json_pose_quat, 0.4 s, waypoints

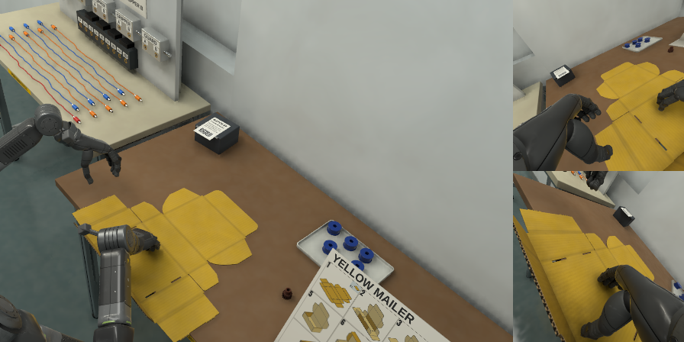R 448 23 17, 0 0 -100, 88 47 0, 85, tips 15 -3 124, 21 97 126, 4 97 125, -12 98 122, -28 97 105. L 496 252 133, -6 -34 -94, -98 17 0, 60, tips 15 -9 124, 20 -84 126, 4 -84 125, -12 -84 122, -27 -87 109. Base. Camera -30 -772 1171, 57 49 -66, 72 -68 12
{"right": {"position": [0.448, 0.023, 0.017], "rotation": [0.002, 0.516, 0.857, 0.001], "gripper": 0.085, "thumb": [0.015, -0.003, 0.124], "index": [0.021, 0.097, 0.126], "middle": [0.004, 0.097, 0.125], "ring": [-0.012, 0.098, 0.122], "little": [-0.028, 0.097, 0.105]}, "left": {"position": [0.496, 0.252, 0.133], "rotation": [0.133, 0.632, -0.754, 0.114], "gripper": 0.060, "thumb": [0.015, -0.009, 0.124], "index": [0.020, -0.084, 0.126], "middle": [0.004, -0.084, 0.125], "ring": [-0.012, -0.084, 0.122], "little": [-0.027, -0.087, 0.109]}, "base": [0.000, 0.000, 0.000]}

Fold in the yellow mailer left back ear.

{"right": {"position": [0.446, 0.022, 0.011], "rotation": [0.077, 0.514, 0.853, 0.042], "thumb": [0.015, -0.004, 0.124], "little": [-0.028, 0.098, 0.105]}, "left": {"position": [0.495, 0.252, 0.133], "thumb": [0.015, -0.010, 0.124], "index": [0.021, -0.085, 0.126], "little": [-0.027, -0.086, 0.109]}}
